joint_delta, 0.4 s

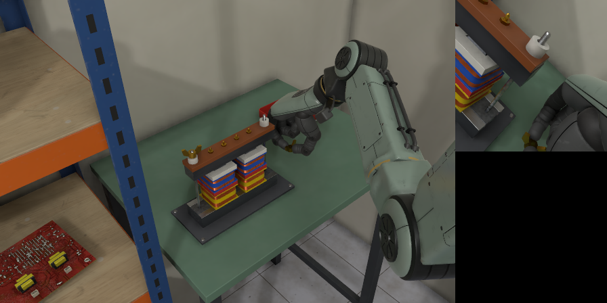R joints 25 17 88 27 -80 -48, 635 -146 850, 1 -1 -100, 92 40 0, 2, tips 22 40 128, 24 68 131, 8 52 83, -13 49 74. Torso joints 684. Base. Camera 2 288 1440, 72 -33 -61, -45 -89 -6

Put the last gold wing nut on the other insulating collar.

R488548596529335511498t501506498i501495498m500501495r500502495 B500500500
